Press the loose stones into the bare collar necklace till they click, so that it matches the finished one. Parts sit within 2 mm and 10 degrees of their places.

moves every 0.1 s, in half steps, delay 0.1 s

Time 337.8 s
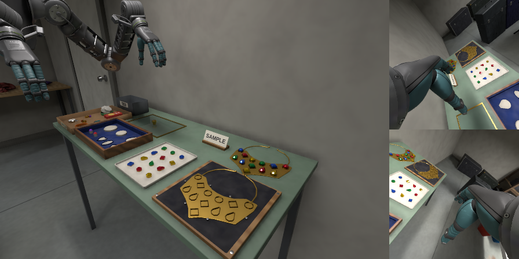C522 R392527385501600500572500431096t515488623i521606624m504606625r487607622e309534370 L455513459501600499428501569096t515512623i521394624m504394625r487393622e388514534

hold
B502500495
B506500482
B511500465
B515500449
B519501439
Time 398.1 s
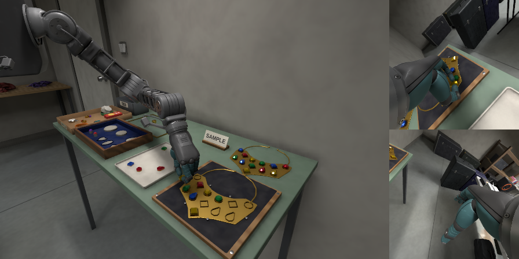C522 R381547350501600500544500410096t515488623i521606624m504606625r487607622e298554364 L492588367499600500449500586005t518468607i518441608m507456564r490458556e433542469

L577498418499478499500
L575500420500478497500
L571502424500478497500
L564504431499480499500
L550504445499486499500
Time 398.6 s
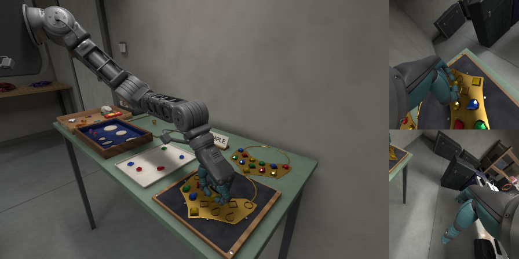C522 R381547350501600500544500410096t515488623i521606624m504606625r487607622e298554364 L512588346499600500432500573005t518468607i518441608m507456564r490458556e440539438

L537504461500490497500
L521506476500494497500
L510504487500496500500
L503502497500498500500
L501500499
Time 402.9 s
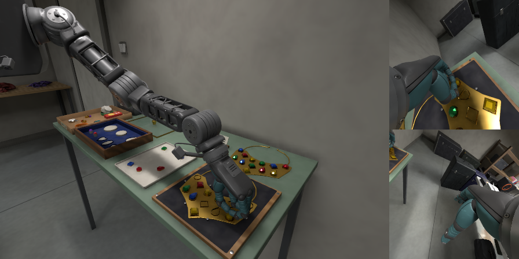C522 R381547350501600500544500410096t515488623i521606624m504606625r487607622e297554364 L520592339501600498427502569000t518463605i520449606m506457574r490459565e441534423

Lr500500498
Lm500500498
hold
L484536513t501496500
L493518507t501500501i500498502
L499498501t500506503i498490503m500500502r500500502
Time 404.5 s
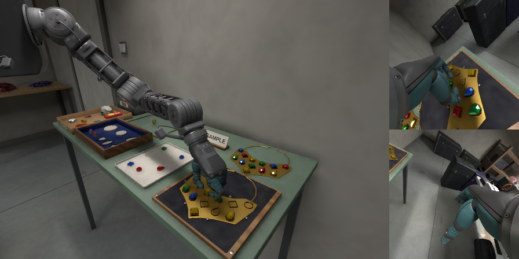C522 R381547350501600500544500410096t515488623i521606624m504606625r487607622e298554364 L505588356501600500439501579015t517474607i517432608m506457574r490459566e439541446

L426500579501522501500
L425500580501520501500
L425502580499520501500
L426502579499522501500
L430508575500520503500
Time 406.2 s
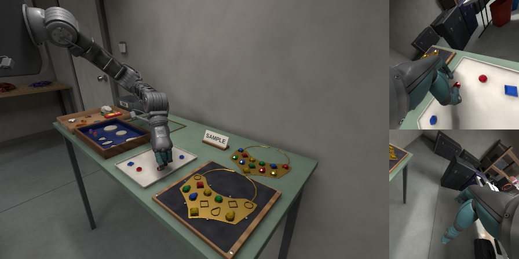C522 R381547350501600500544500410096t515488623i521606624m504606625r487607622e298554364 L469593393500600499469501595015t517474607i517432608m506457574r490459566e420535495

L499520501i500505500
L500510500500500500500i500505500
Lt500499500i500505500
Lt500503500i501505500
hold
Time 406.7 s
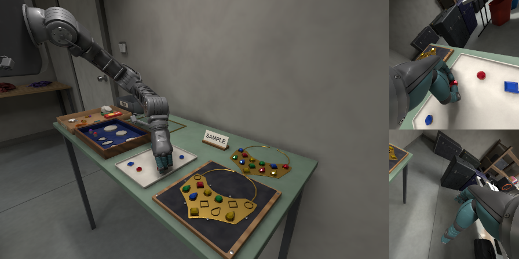C522 R381547350501600500544500410096t515488623i521606624m504606625r487607622e298554364 L469596393500600500469500595006t517469607i518439608m506457574r490459566e420536494

Lt500498499i500502499
Lt501494498i501503497m500500497r500500497
L501496499t501491497i501506496
L504480493500498500500m500500497r500500497
L513462485500496500500i501508497m500500497r500500497
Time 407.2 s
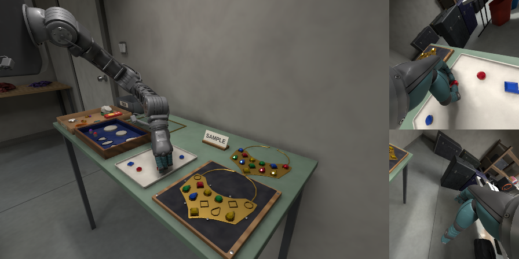C522 R381547350501600500544500410096t515488623i521606624m504606625r487607622e298554364 L469596393500600500469500595005t518469606i519441608m506456572r490459564e420536494

L526462469500492500500m500500497r500500497
L536474456500488500500m500500497
L547486442500484500500i501507496m500500497r500500497
L558492431500480500500e534524424
L564496425500478500500m500500497r500499497
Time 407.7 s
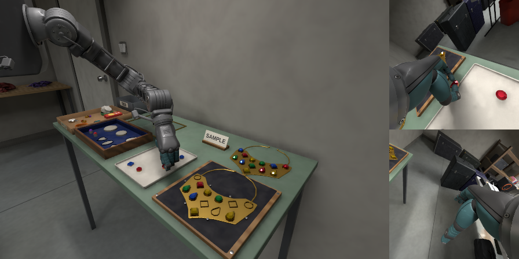C522 R381547350501600500544500410096t515488623i521606624m504606625r487607622e298554364 L477589384500600500461500592004t518468607i518441608m506456568r490459560e427538486

L563500424500478500500
L561500425500478497500t499494496m500500497r500499498
L561500425500478497500
L561500425500478500500
L561500425500480500500m500499499r500499499
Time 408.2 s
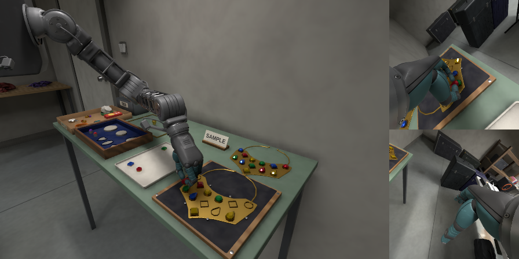C522 R381547350501600500544500410096t515488623i521606624m504606625r487607622e298554364 L494588363500600500442500582004t518468607i518441608m506456564r490458556e435543461

L558502431500480497500
L553504437500482497500
L540504449499486499500
L530502465499490499500
L518504482499494499500
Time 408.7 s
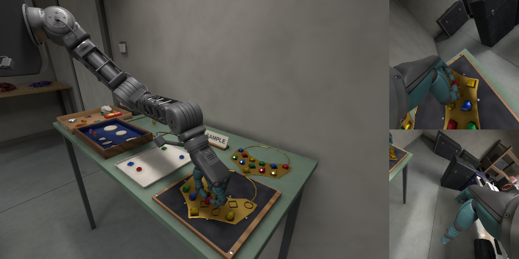C522 R381547350501600500544500410096t515488623i521606624m504606625r487607622e298554364 L510589344499600500429500570005t518468607i518441608m506455563r490457555e439539434

L509504489499496499500
hold
hold
hold
hold
hold
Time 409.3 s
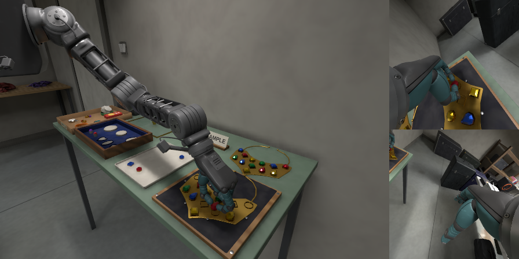C522 R381547350501600500544500410096t515488623i521606624m504606625r487607622e298554364 L511589342500600500427500568005t518468607i518441608m506455563r490457555e439539432

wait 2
L503506500500504500500
L506514500500508500500
L504514501
L501512501
L497510500
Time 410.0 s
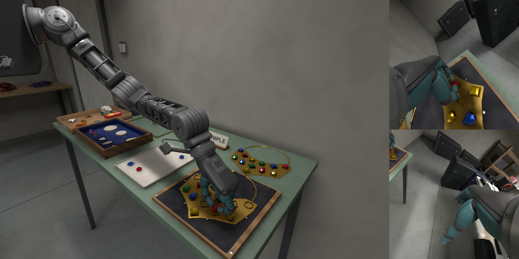C522 R381547350501600500544500410096t515488623i521606624m504606625r487607622e298554364 L512591343500600500429500571005t518468607i518441608m506455563r490457555e439539431

L497510500
hold
hold
Lt500496498i501506497
L500506500t500499499i500502499
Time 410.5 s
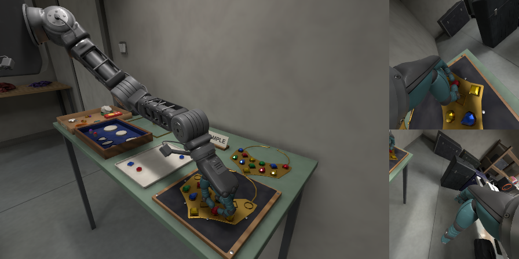C522 R381547350501600500544500410096t515488623i521606624m504606625r487607622e298554364 L512592343500600499429501571004t517467606i518441608m506455563r490457555e439539431

L500502500t500501500i500499500
L497496500t500504500i499497500
L499488499t500505500i499495500
L500484500t500503500i499495500m500501503r500501503
Lm500501507r500502506
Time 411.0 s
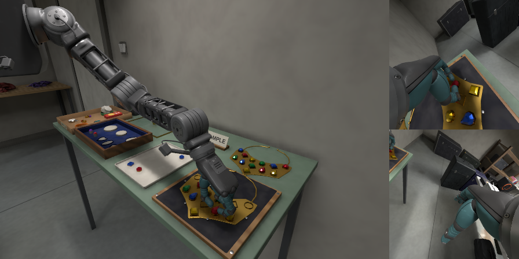C522 R381547350501600500544500410096t515488623i521606624m504606625r487607622e298554364 L512591342500600500429500571009t517471606i518438608m506455563r490457555e439539431

Lm500501509r500503507
L500500500r500502506
Lm500500505r500500505
Lt501495500i501505500
L501498504t500495500
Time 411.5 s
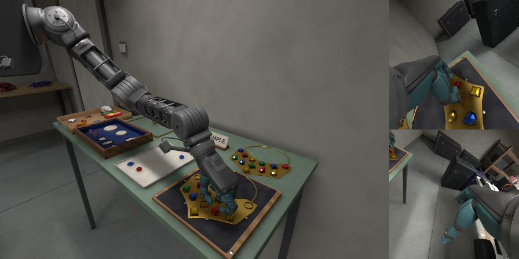C522 R381547350501600500544500410096t515488623i521606624m504606625r487607622e298554364 L512590342500600500429500571011t517472606i517435608m506457572r490460564e439538432

L501496507i501505500r500500501
L503498506t500498500i501505500
Lt500499500i500505500
L500502500t500498500i500505500
L500504500t500497500i500505500
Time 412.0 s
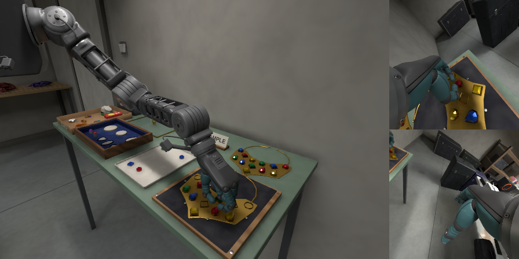C522 R381547350501600500544500410096t515488623i521606624m504606625r487607622e298554364 L513590344500600500429500571002t518466607i519442608m506457574r490460566e439538432

L500506500t500497500i501505500
L497508500t500497500
L494518503t500497500i500503499
L490526507t500497500
L489536511t500496500
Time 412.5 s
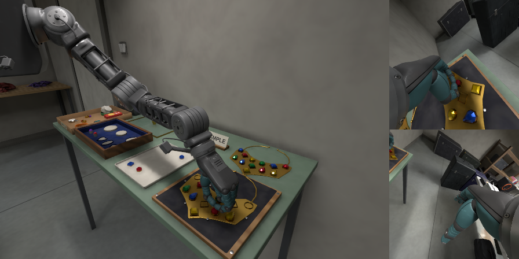C522 R381547350501600500544500410096t515488623i521606624m504606625r487607622e298554364 L512591343500600499429501571000t518463607i520449607m506457574r490460566e439539433

L484544515t501496498i501503499r500500499
L483542514m500500499r500500498
L484542513m500500498
Lt500497499i500503501
hold
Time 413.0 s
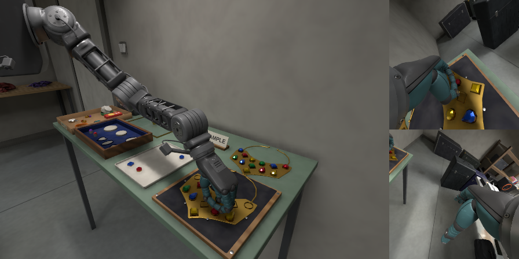C522 R381547350501600500544500410096t515488623i521606624m504606625r487607622e297554364 L512592344501600497429503571000t518463605i520450604m506457573r490460564e438540434

L483536511m500500499r500500499
L491516506t500500501i499497503r500499500
L499498499t500506503i498489504m500500501r500500501
L501490499504502501500t499511501i497483503m500500502r500500502
L501486499i497482503
L496484504501498499500m500500502r500500501
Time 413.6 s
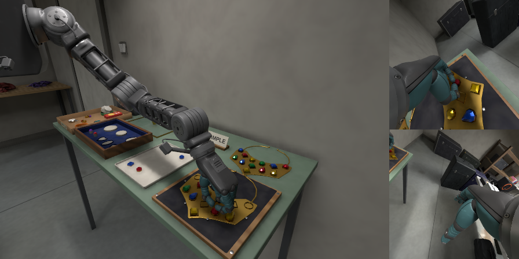C522 R381547350501600500544500410096t515488623i521606624m504606625r487607622e298554364 L512591344500600499430500571003t518467607i519441607m506457572r490460565e439539432

L483488514i500497500
L467492527500496500500t500501500
L456496538501492501500i500501500
L440496551500490500500
L428498560500488500500
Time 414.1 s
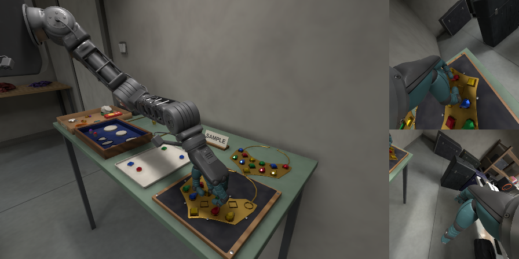C522 R381547350501600500544500410096t515488623i521606624m504606625r487607622e298554364 L504588350500600500426500568014t517474606i517432608m506457574r490460566e435544445

L420500565501486501500
L420500565501486501500
L420500565500488500500
L420502565500488500500
L420502565501486501500
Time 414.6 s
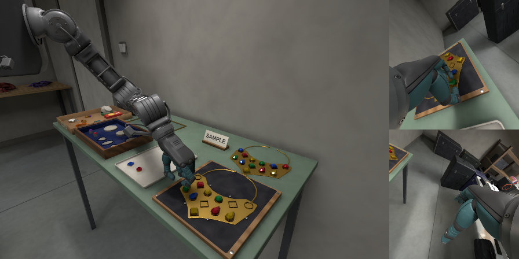C522 R381547350501600500544500410096t515488623i521606624m504606625r487607622e298554364 L485588366501600500419501559014t517474606i517432608m506457574r490460566e426549463

L420500565501486501500
L420500565501486501500
L422500566500488500500
L423500565500488500500
L422502563501488501500
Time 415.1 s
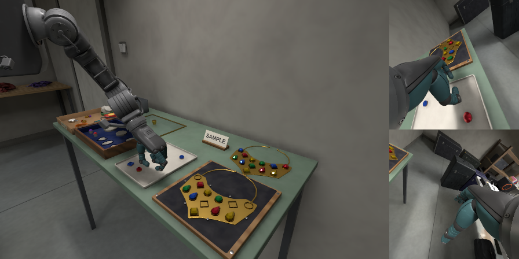C522 R381547350501600500544500410096t515488623i521606624m504606625r487607622e298554364 L464588384501600500412501548014t517474606i517432608m506457574r490460566e409550482

L426508559501488501500
L433514555501488501500
L447518544500490500500e447482541
L463518531500494500500
L479514518
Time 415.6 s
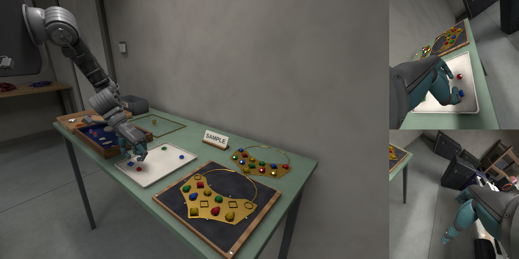C522 R381547350501600500544500410096t515488623i521606624m504606625r487607622e298554364 L445590399500600500408500538014t517474606i517432608m506457574r490460566e390546495

L487508510500498500500
L494504503
hold
hold
hold
hold
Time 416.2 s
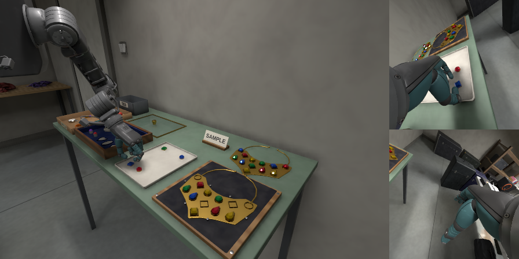C522 R381547350501600500544500410096t515488623i521606624m504606625r487607622e298554364 L442592402500600500407500537014t517474606i517432608m506457574r490460566e387545498

L500514497t501495500i501505500
L500524494501502501500
L499520496i500505500
L500510500t500498500i500505500
Li501505500
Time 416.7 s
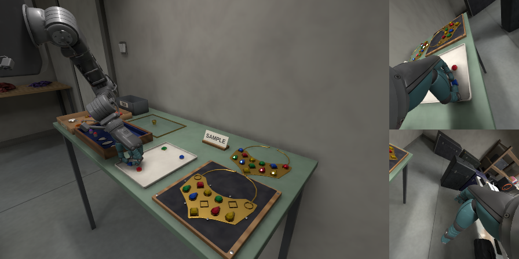C522 R381547350501600500544500410096t515488623i521606624m504606625r487607622e298554364 L442596401500600501407499538007t518469606i518437608m506457574r490460566e387546497

Lt500503500i501505500
Lt500502500i500501500
Lt500498499i500502499m500500499
Lt500495499i500503498m500500497r500500498
L501498499r500500497
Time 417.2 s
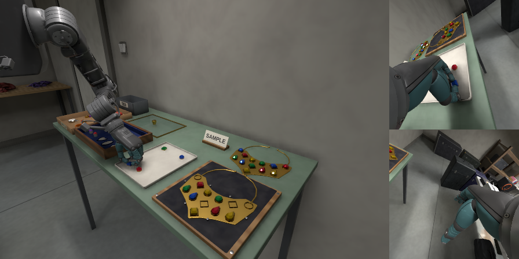C522 R381547350501600500544500410096t515488623i521606624m504606625r487607622e298554364 L442596402500600501407500538006t518469606i518441608m506457574r490460566e387546497

L509480494t500496499i501505498m500500497
L518462487500498500500t500495498i501506497m500500497r500500497
L535462476500494500500t500494497i501507497m500500497r500500497
L554474466500492500500m500500497
L572486454500490500500t501493496i502508496m500500497r500500497e555530437
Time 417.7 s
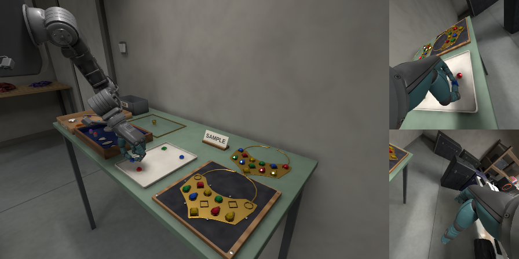C522 R381547350501600500544500410096t515488623i521606624m504606625r487607622e298554364 L447590398500600500406499535005t518468607i518441608m507457569r490459561e390548494

L584492445500486500500e563530424
L591496441500486500500t501492495i502509495m500500497r500499498
L591500441500486500500
L592500442500486497500m500499498r500499498
L592500442500486497500
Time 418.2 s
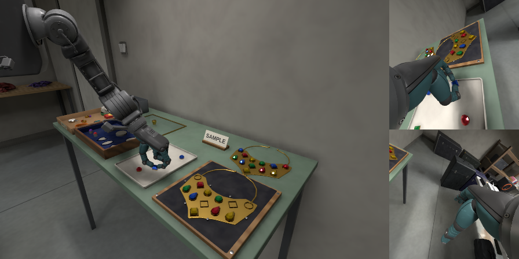C522 R381547350501600500544500410096t515488623i521606624m504606625r487607622e298554364 L471588383499600500403499523004t518468607i519441608m507457565r490459558e406555473

L591500441499486499500
L589500442500486500500m500499498r499499499
L589500442500488500500
L591500444499488499500e553474417
L592500442500486497500e551466415
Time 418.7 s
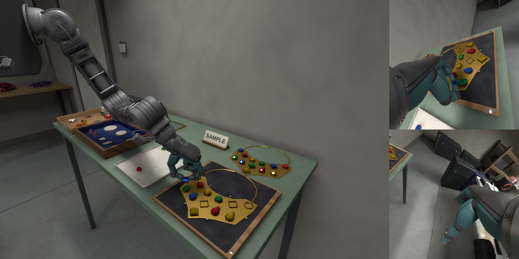C522 R381547350501600500544500410096t515488623i521606624m504606625r487607622e298554364 L495588367499600500401499511005t518468607i519441608m507455563r489457556e420554448

L591500444500486497500
L584502445499488499500
L575504451499488499500
L560506461499490499500
L543506472500494497500
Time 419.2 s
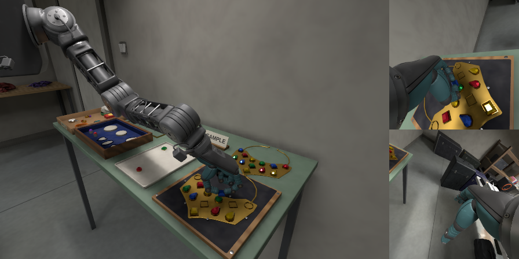C522 R381547350501600500544500410096t515488623i521606624m504606625r487607622e298554364 L518589353499600500400499499005t518468607i519441608m507455562r489457556e432542424

L526506483
L513504493500498500500
L506502497
hold
hold
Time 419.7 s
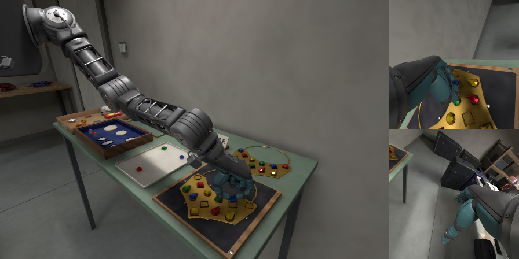C522 R381547350501600500544500410096t515488623i521606624m504606625r487607622e298554364 L523589349499600500400499496005t518468607i519441608m507455562r489457556e436535415

L499500501
hold
hold
hold
L501506499
L500512497
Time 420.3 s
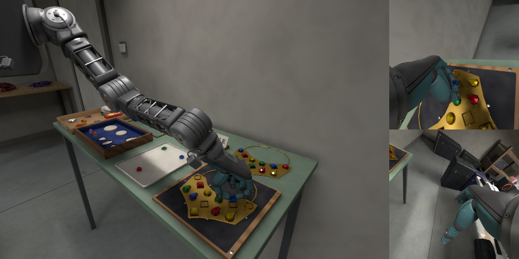C522 R381547350501600500544500410096t515488623i521606624m504606625r487607622e298554364 L523589349499600500400500496005t518468607i519441608m507455562r489457556e436535415

L500512497
L499512499
L499512501
L497514503
L494518503
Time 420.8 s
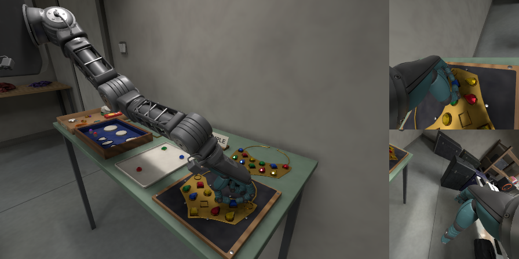C522 R381547350501600500544500410096t515488623i521606624m504606625r487607622e298554364 L523593349500600500400500496005t518468607i519441608m507455562r489457556e435535415

L491522506
L489528508
L487532510
L487532510
hold
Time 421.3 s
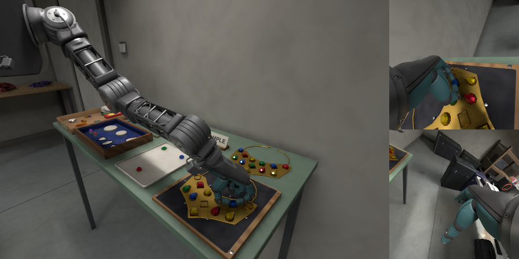C522 R381547350501600500544500410096t515488623i521606624m504606625r487607622e298554364 L523593349501600499400501496005t518467605i519439607m507455562r489457556e435536416

hold
hold
L496514504t500495499i501508498
L500500500t500498500i500503500
L501492499t500501500i500499500
L501488501t500504500i500496499
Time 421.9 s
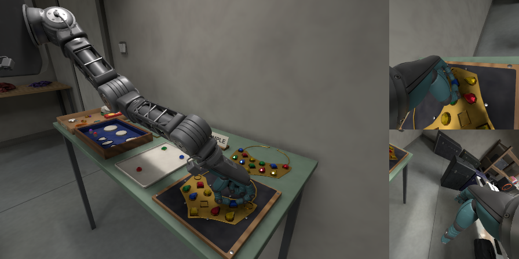C522 R381547350501600500544500410096t515488623i521606624m504606625r487607622e298554364 L523593349500600500400500496005t518467606i519440608m507455562r489457556e435535415

L497482508500502500500t500506501i500494499
L490480518t499505500i499494500m500501505r500502504
L477484537500502500500t499503500m500502507r501502506
L469488554500504500500t499501500i499498500m500502508r501503507
L457494573500506500500m500500506r500501506
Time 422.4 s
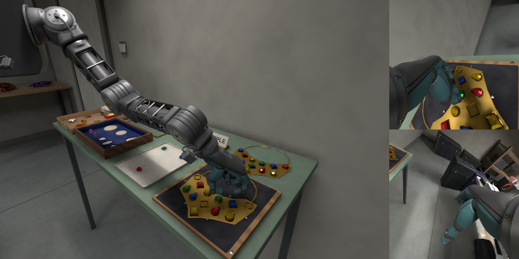C522 R381547350501600500544500410096t515488623i521606624m504606625r487607622e298554364 L519588357500600500400500498014t517474606i518433607m507457569r490460561e433542425

L450496586500506500500m500500505r500500504
L446500593500506500500e468538610
L446500593500506500500
L447500594501506501500r500500501
L447500594501506501500
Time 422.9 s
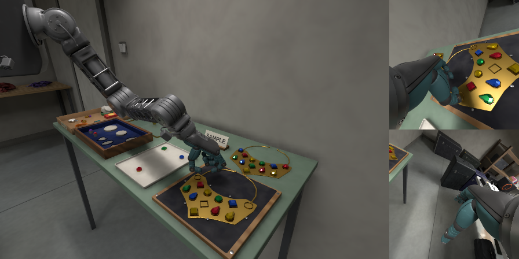C522 R381547350501600500544500410096t515488623i521606624m504606625r487607622e298554364 L506588379501600500400501503014t517474606i518432607m507457574r490460565e426551449

L447500592499506501500
L447502592499506501500
L449508587501506501500
L454514579501506501500e449488579
L464516561e457488562
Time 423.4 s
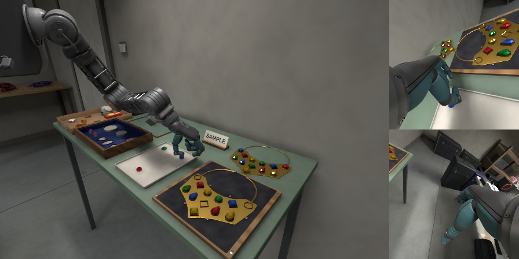C522 R381547350501600500545500410096t515488623i521606624m504606625r487607622e298554364 L492589404500600500400500509014t517474606i518432607m507457574r490460566e411553474

L476518544500502500500
L486514525500502500500
L493510513
L497506506
hold
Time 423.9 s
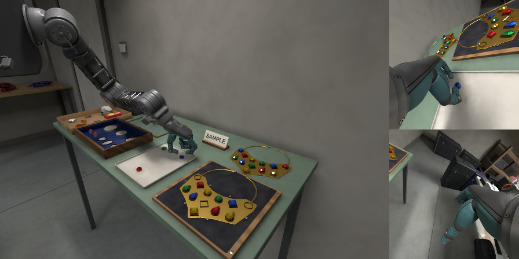C522 R381547350501600500544500410096t515488623i521606624m504606625r487607622e298554364 L487593412500600500401500511014t517474606i518432607m507457574r490460566e403551485

hold
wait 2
L499512499500502500500t500495500i500504500
L499522499500504500500
L497520500i500504500
L499510501i500504500
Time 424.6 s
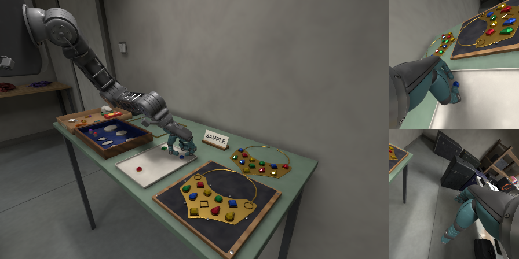C522 R381547350501600500544500410096t515488623i521606624m504606625r487607622e298554364 L487595412500600500401500513010t517470606i518435607m507457574r490460566e402551485

L500504500t500499500i500504500
Lt500503500i500504500
Lt500502500i500500501
Lt500498499i500502499r500500499
Lt501495498i501503498m500500498r500500497
